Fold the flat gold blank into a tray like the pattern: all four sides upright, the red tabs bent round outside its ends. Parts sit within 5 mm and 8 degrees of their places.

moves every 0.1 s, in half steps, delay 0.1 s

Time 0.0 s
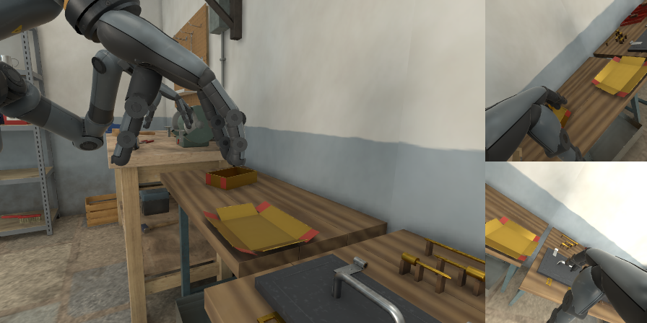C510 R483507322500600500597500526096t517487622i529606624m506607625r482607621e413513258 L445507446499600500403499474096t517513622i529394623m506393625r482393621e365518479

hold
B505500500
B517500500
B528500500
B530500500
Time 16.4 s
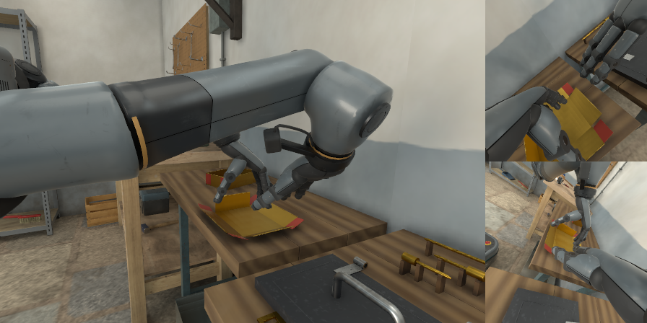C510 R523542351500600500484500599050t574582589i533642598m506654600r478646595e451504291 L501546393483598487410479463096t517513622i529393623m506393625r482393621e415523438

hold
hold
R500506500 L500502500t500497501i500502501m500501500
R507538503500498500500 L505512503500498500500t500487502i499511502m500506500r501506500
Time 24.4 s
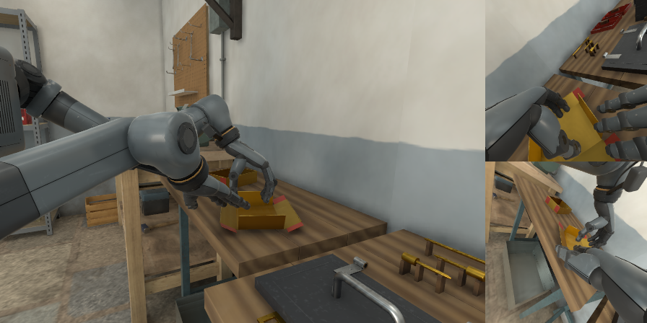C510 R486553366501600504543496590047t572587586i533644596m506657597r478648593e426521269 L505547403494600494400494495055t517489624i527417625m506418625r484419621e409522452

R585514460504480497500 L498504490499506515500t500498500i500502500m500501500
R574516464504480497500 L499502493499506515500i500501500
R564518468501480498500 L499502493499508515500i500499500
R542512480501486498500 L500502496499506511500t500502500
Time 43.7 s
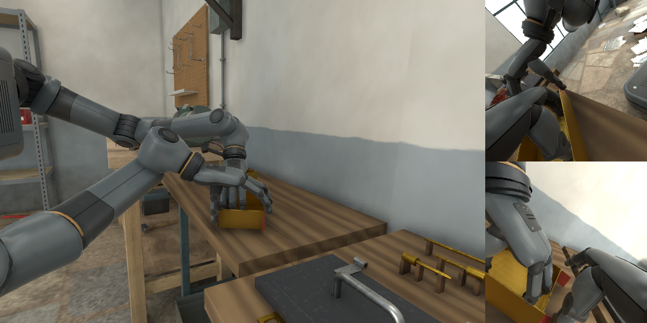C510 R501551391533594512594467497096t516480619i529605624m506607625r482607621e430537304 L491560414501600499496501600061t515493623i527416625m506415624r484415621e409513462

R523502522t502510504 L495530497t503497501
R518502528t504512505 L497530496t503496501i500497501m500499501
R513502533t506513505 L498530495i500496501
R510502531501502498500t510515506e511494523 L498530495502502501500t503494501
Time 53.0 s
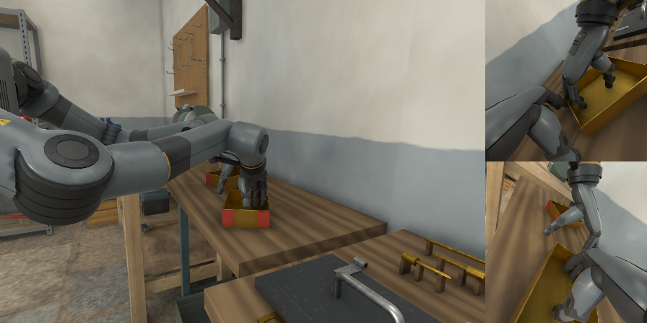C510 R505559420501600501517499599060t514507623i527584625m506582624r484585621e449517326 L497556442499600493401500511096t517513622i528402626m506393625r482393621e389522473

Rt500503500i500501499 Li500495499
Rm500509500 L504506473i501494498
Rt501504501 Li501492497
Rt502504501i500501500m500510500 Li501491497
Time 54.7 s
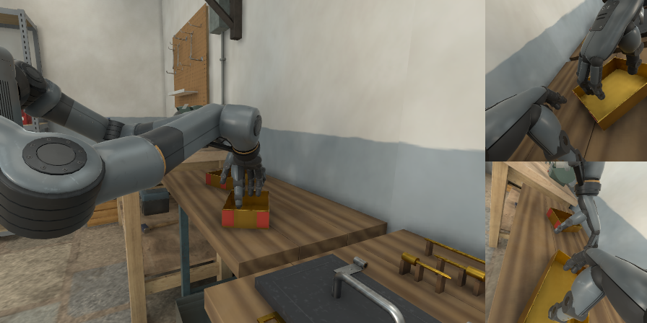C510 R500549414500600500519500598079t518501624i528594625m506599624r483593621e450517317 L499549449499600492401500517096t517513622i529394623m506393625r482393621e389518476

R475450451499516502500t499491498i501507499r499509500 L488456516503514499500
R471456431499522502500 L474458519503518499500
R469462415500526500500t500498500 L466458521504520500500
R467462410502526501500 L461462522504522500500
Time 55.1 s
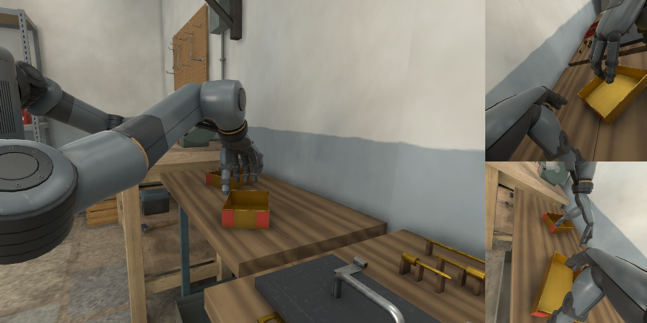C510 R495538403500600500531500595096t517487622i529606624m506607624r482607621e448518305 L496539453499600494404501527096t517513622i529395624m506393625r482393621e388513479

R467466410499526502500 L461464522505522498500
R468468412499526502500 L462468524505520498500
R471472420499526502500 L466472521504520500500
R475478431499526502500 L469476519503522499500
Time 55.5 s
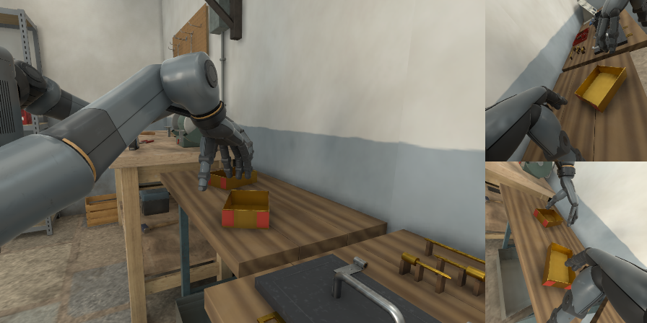C510 R488530384501600501549499587096t517487622i529604624m506607624r482607621e442520289 L488531458500600498409501542096t517513622i529395624m506393625r482393621e382509484

R483486452499520502500 L479486512503516499500
R492494479
L499500502
hold
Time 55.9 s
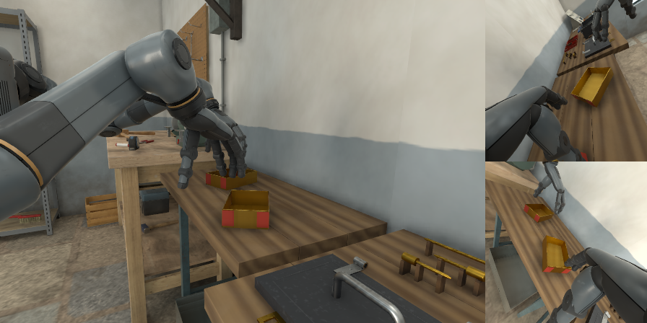C510 R484526373500600501561499579096t517487622i529604624m506607624r482607621e437520281 L483528461501600500415501552096t517513622i529395624m506393625r482393621e380507486

hold
L500500500
hold
hold
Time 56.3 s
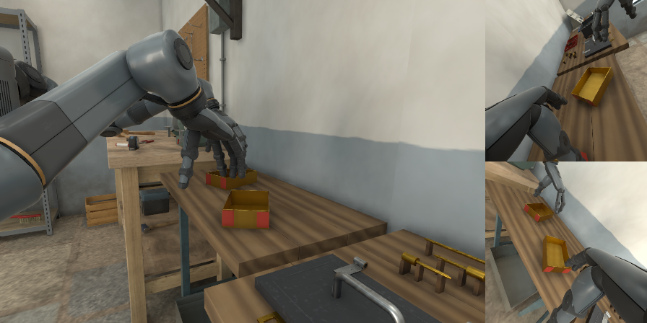C510 R484527374500600500561500579096t517487622i529604624m506607624r482607621e437520281 L483528461500600500415500552096t517513622i529395624m506393625r482393621e380507486

hold
hold
hold
hold
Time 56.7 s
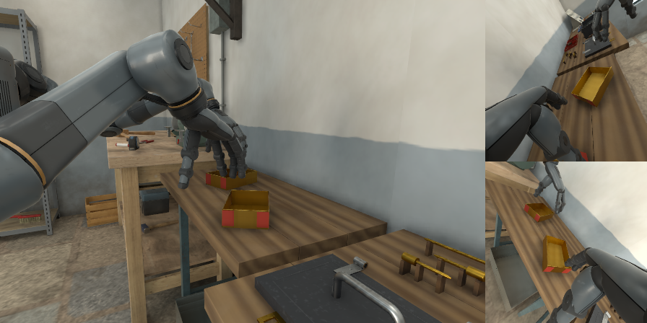C510 R484527374500600500561500579096t517487622i529604624m506607624r482607621e437520281 L483528461500600500415500552096t517513622i529395624m506393625r482393621e380507486

hold
hold
hold
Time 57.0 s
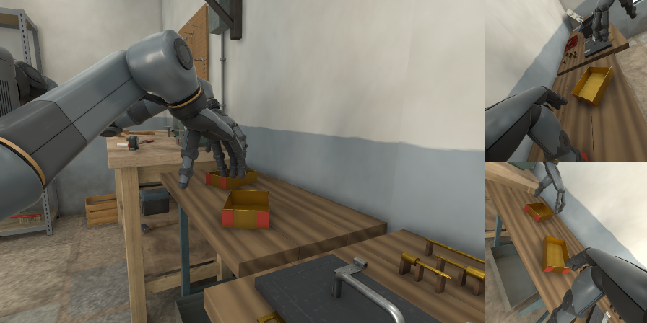C510 R484527374500600500561500579096t517487622i529604624m506607624r482607621e437520281 L483528461500600500415500552096t517513622i529395624m506393625r482393621e380507486

hold
hold
hold
hold
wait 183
done
